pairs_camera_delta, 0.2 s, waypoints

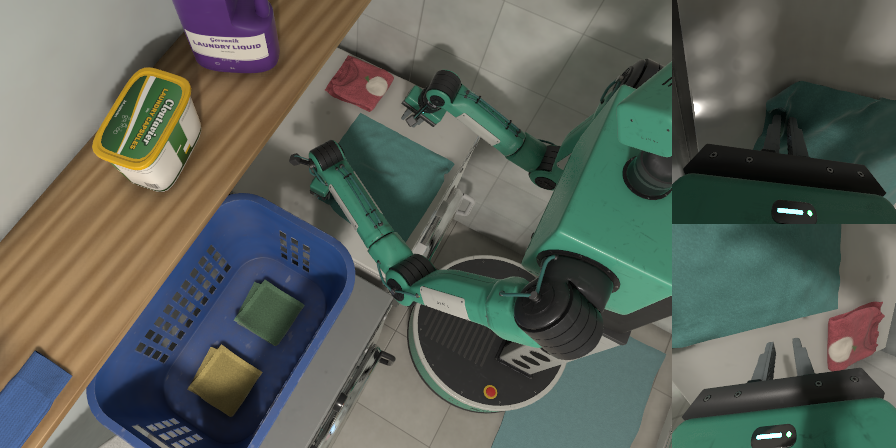R 215 -303 1539, -27 18 95, -82 -56 -12, 26. L -22 -91 1528, 0 36 93, 50 -81 31, 10. Base. Camera 1403, -2 -36 -93

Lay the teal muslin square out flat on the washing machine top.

R: position x=+0 y=+0 z=+0 | L: position x=-2 y=+3 z=-1 rotation rx=+0.0 ry=-0.1 rz=+0.0 grip=+7 | base forward=+0 left=+0 turn_left=+0.0
